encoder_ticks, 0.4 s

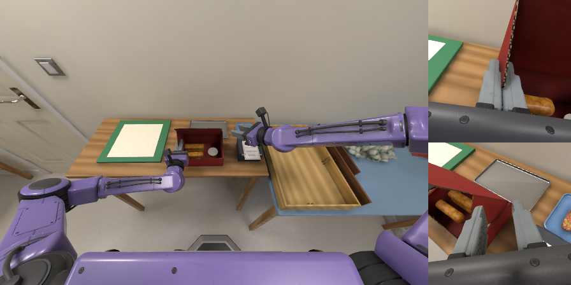R joints 139 40 25 124 -19 18 126, 546 -103 216, 65 57 -50, 68 -73 5, 35. L joints 61 51 78 118 -59 91 83, 557 166 116, 99 4 -10, 4 -100 2, 5. Torso joints 816. Base. Head 0 52. Camera 126 0 666, 62 0 -78, 0 -100 0
3635,2500,2335,3464,1828,2252,3480,35,2745,2623,2937,3388,1371,3081,2997,5,816,0,0,2048,2048,2635

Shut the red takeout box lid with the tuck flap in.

3612,2496,2450,3254,1927,1778,3551,42,2744,2625,2937,3389,1371,3079,3002,0,816,0,0,2048,2048,2635
